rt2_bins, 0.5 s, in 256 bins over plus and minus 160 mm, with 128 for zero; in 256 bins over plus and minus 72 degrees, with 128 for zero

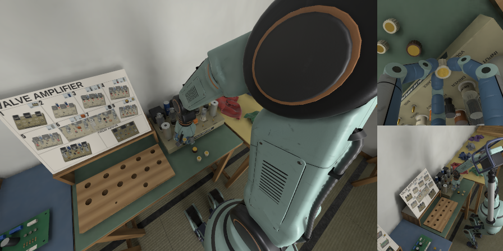R 351 1 94, 5 1 -100, 98 21 5, 15, tips 0 -11 145, 13 12 146, -16 4 145. Base. Camera 43 170 629, 55 -34 -77, -52 -85 0

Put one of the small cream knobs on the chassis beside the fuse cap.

0 138 115 142 129 128 162 253 128 123 132 132 132 133 123 131 135 128 128 128
